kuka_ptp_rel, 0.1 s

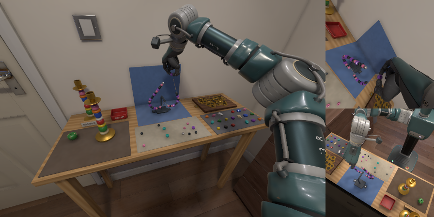R joints 121 41 -93 74 -96 86 -169, 639 -241 223, -1 -28 -96, 97 24 -8, 5, tips 18 33 106, 19 60 108, 6 45 64, -10 42 58, -21 42 52. Torso joints 443. Base. Head -18 33. Camera 138 -30 401, 79 -25 -55, -30 -95 0

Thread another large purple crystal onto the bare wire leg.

PTP_REL {A1 0.02, A2 -0.12, A3 0.02, A4 0.02, A5 0.00, A6 0.05, A7 0.13}
GRIP(0.0)
